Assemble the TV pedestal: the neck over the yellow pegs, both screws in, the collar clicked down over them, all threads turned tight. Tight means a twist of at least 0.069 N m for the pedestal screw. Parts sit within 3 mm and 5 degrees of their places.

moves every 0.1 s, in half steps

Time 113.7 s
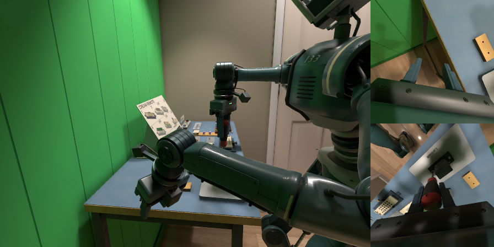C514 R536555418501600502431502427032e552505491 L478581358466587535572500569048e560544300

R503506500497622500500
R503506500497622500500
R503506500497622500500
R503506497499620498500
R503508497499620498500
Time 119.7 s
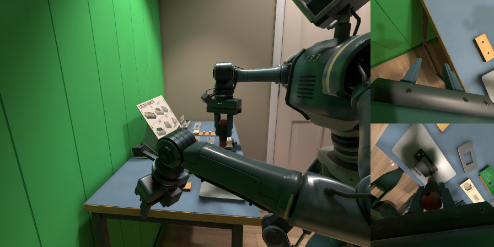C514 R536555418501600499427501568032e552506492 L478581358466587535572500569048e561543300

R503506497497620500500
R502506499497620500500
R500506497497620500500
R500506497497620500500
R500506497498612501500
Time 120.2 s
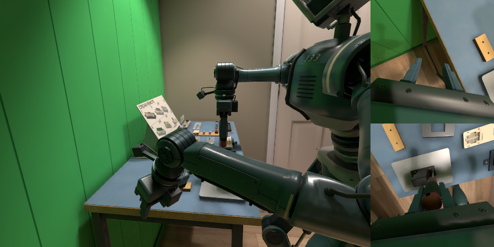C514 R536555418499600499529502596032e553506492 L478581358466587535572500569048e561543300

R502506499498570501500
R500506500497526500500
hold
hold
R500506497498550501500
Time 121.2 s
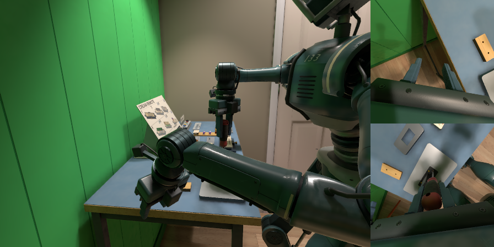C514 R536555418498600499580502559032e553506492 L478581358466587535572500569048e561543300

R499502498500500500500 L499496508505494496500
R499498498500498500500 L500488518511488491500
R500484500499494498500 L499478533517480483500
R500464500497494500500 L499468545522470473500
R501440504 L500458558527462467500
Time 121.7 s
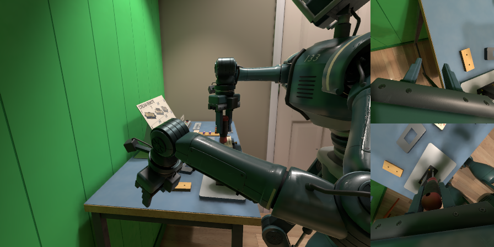C514 R536550418498600498578503562032e553505492 L478576367473586543556478580048e557545304

R502424506500498500500 L500452565530456461500
R499418508500500500500 L501450570529456457500
R493424511500504500500e510442505 L500450571526456454500
R475448516494514500500e513448512 L498448572524456454500
R454474520490526501500e513478521 L500446574519454452500
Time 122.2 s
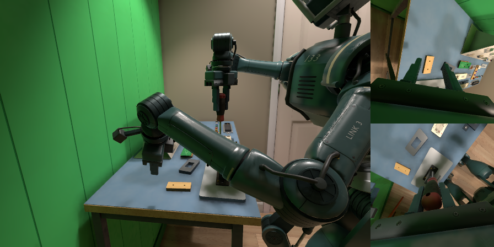C514 R532533421498600496582504557032e555492494 L478561386487582556503444583048e546546317

R428498527486540502500e508506522 L500446574515454450500
R407512532484550503500 L498446575513454450500
R395518537481556506500 L498446575510454450500
R390520541481556508500 L500446574507454449500
R387520541482558510500 L498444575504454449500
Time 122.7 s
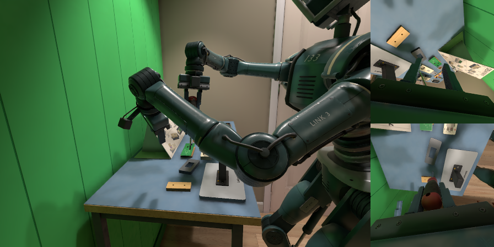C514 R505536430490598482599512510032e556496499 L478546407500578562443449564048e534540335

R389518539483556511500e496528498 L497446574500454450500e468466577
R395516537485552513500 L497452574497454453500
R409514532488546513500 L499460569496456459500
R436510523492532509500 L500476558497466469500
R461506512495520507500 L502492548497476479500
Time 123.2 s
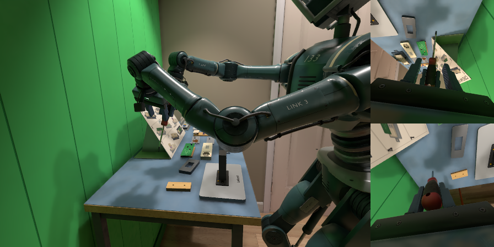C514 R482540438474594479593519468032e555501497 L477536425507578562410479537048e528531353

R481502506 L502506533498488488500
L501510520
L500508506500498500500
hold
hold
hold
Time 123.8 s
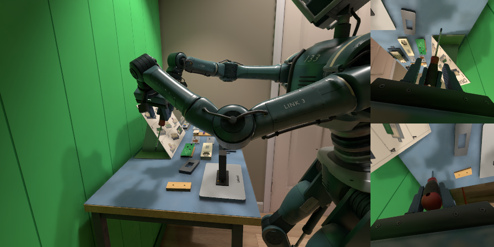C514 R480540439472594479592520466032e554501496 L478538429507578562407482533048e528530356

L499500508
L497504515
L498508525
L496514532502500499500
L497520534
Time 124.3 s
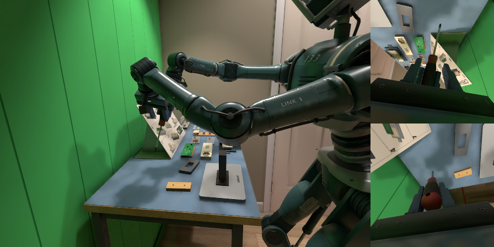C514 R480540439472594479592520466032e554501496 L477540435508578562407483533048e528530360

L501524528
L501524523
L503522519
L502516514
L502510509
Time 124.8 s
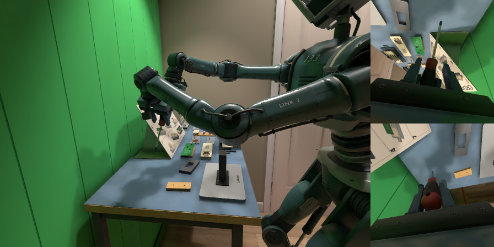C514 R480540439472594479592520466032e554501496 L477546440508578562407483533048e529531364

L501506504
hold
hold
L500498500
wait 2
L500500500500500500496
hold
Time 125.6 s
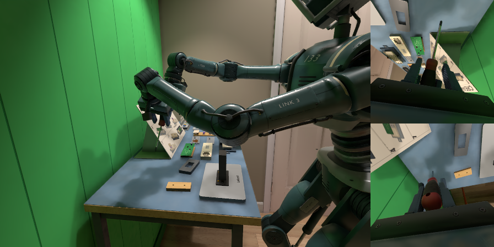C514 R480540438472594479592520466032e554501496 L477546441508578562407483533044e529531364

L500500500500500500496
hold
L500500500500500500496
hold
L500500500500500500496
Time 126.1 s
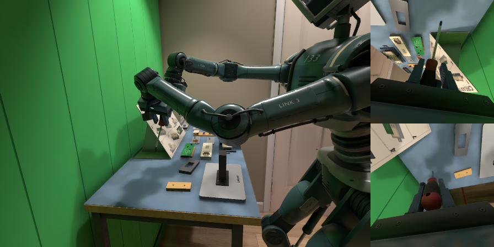C514 R480540439472594479592520466032e554501496 L477546441508578562407483533036e529531364

hold
L500498500500500500496
hold
L500498500501500502496
hold
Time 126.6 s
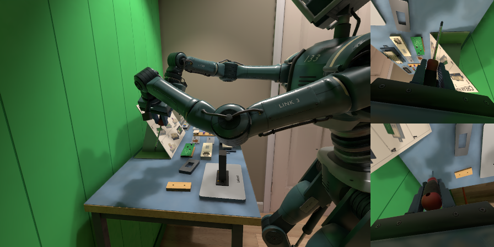C514 R480540439472594479592520466032e554501497 L477546441508578562407482533027e529531364

hold
L500500500500500500496
hold
hold
R502502499500500500525
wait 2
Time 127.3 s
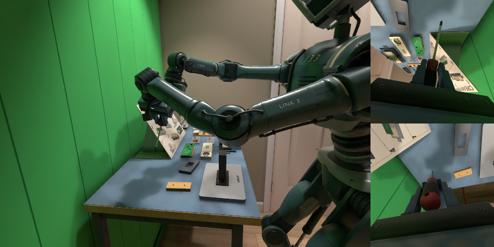C514 R481541438472594479592520466047e554501496 L477546441507578562407482533026e529532364

L500498500
hold
hold
R501494502
R503486503
R508470506
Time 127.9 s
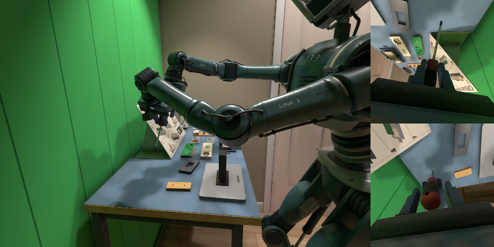C514 R481539439472594479592520466057e555501497 L477546441508578562407482533026e529532364

R516452510
R519438513
R520432514
R520444514501494502500 L497504500497502503500
R517462514505486503500 L494510500494506508500
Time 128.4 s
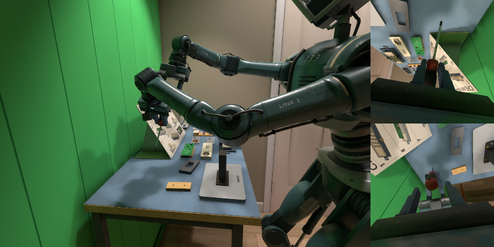C514 R486524442471594479592521468057e557494500 L477547441507578562408482534026e529531364

R514484517509474508500 L490520501489512518500
R513504518516460513500 L486534499479520528500
R514516522520450514500 L480546498471528537500
R514522525523444517500 L475552498467534544500
R514522525524442519500 L472554498465538545500
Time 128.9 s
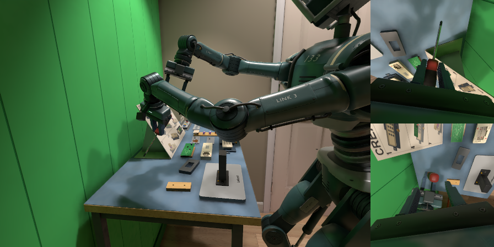C514 R489524448467593481593535508057e561494507 L472557440494590543425468558026e528529367

R514522525527440519500 L472554498462540545500
R514520525530442519500 L475550498463540542500
R514520525530442519500 L475546498461542541500
R515520527531442518500 L473546499460544539500
R515520527531444518500 L474544501461542538500
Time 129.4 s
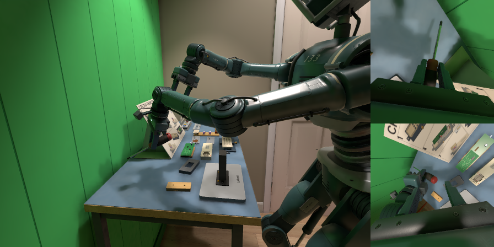C514 R493530455459590485565540565057e567498516 L465571440468594515468474591026e529528373

R515520527531444518500 L476546499463540534500
R514520525534444518500 L479548500465536530500
R514522525537444519500 L484550500473528523500
R514520525538446517500 L491548502483518514500
R512518524536452514500 L496542498491510508500
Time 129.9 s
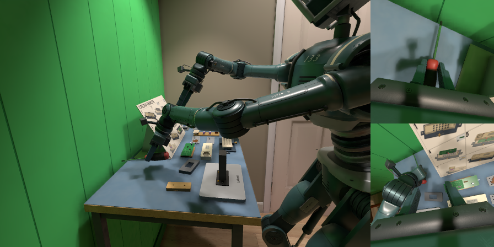C514 R496536462449585490515521597057e575500524 L460584440448586502501498600026e532531378

R513516521532458512500e527496522 L499530498
R510512515525466511500 L500516500
R506506510518478509500 L500506500
R502506506510488505500
hold
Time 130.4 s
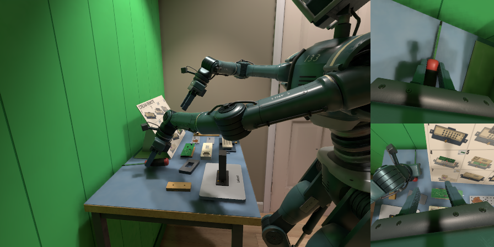C514 R499539466443582492486500599057e579500528 L459589440447585501502500600026e533533379

hold
R500498500
hold
hold
L501504502
L501508502
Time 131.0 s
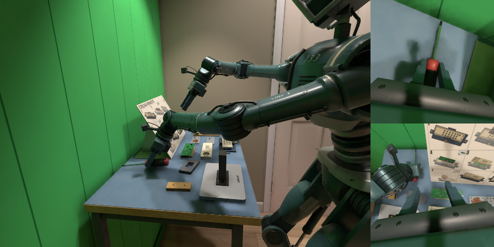C514 R499538466443582492486500599057e579500528 L459590440447585501502500600026e533533380

L503514503
L501516502497500500500
L501516502
L501512502500500500500
L501512502
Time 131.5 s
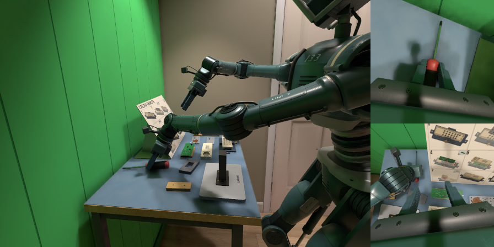C514 R499538466443582492486500599057e579500528 L460592440447585500502501600026e534534382

L501514502
hold
R498502501
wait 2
L501512502
L501510502
L501506502
L501504502
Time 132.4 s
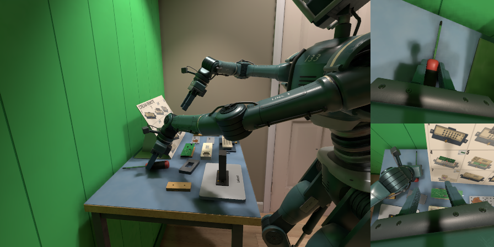C514 R499538466443582492486500599057e579500528 L460592440447585500502501600026e534534382

hold
hold
L501504502502500499523
hold
hold
hold
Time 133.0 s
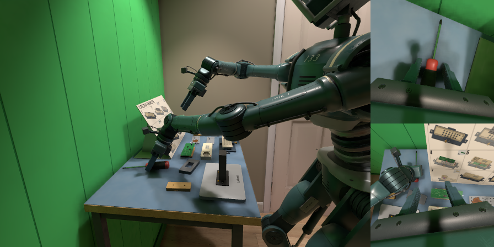C514 R499538466443582492486500599057e579500528 L460593441448585501502500600049e534534382

hold
hold
L499494498
L500484500
L503464500
L506442500
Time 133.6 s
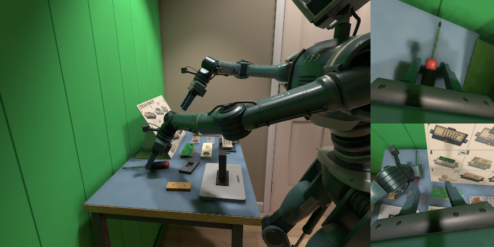C514 R499538466443582492486500599057e579500528 L460589440448585501502500600049e533532380

R500506497502496499500 L510426499
R502514493502488496500 L516418497
R505528485500476494508 L522426489500506500500e476470460
R508544475501462492500 L528438474498512501500
R508560467501448492500 L535454452498520501500
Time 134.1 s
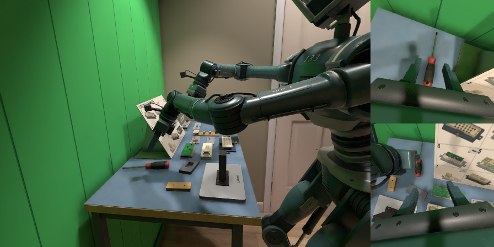C514 R500544463449584483469500595065e579503528 L465569438447585503506500600049e528526369

R509574458499438493500 L544462431501530502500
R514582454496432498500 L551464415501538502500
R514582451493432504500 L557464410501540502500
R514580454489436509500 L557464412503540503500
R512572458488442513500 L552468419501538502500
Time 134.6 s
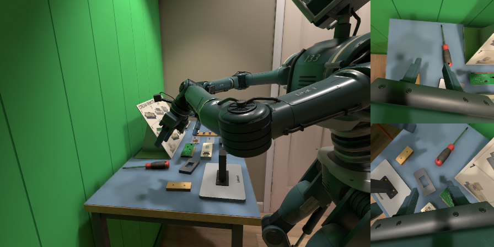C514 R503566451468582453420504560065e578516526 L479558416448582522538500592049e529525333

R510558468490456513500 L541476434501530502500
R506538479493472511500 L527484458501520502500
R504522489495484507500 L515492477500510500500
hold
R499502498 L502500499
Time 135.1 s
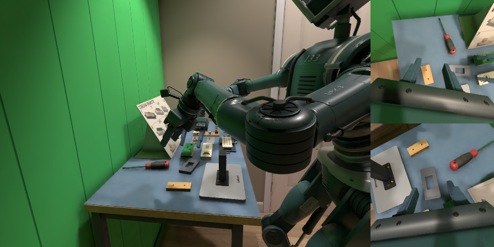C514 R505575445475576441408500539065e578524524 L486554406451582530553500585049e534523318

L500500500
hold
R500504497
R499514490500498500500
R499528477
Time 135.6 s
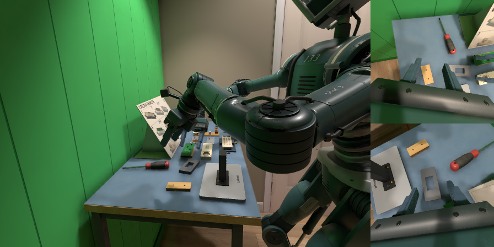C514 R505576444475576440408500539065e577525524 L486553406451582530553500585049e534523318

R497544466
R496552461500498500500e479522473
R497554469e482518476
R497548481e490520482
R499536493
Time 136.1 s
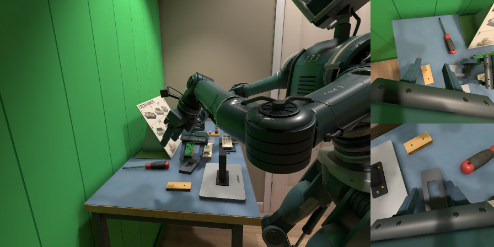C514 R504589436476576440407500537065e573530517 L486554406451582530553500585049e534523318

R502524499
R500514500
R500508500
hold
hold
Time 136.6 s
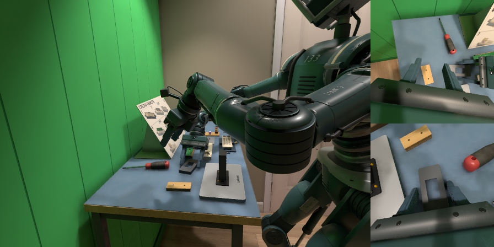C514 R504593436476576440407500538065e573532517 L486553406451582530553500585049e534523318

hold
R500498503
R500496503500500500460
R498496501500500500460
R500500500500500500460
R500500500500500500460
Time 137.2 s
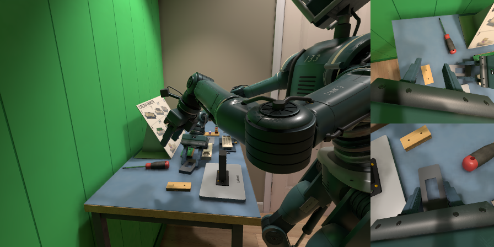C514 R504593436476576440407500538051e573532517 L486553406451582530553500585049e534523318

R500500500500500500490
R500500500500500500490
R500500500500500500490
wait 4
R500494500 L498500491
R500486500 L495500478
R499472498 L492500462
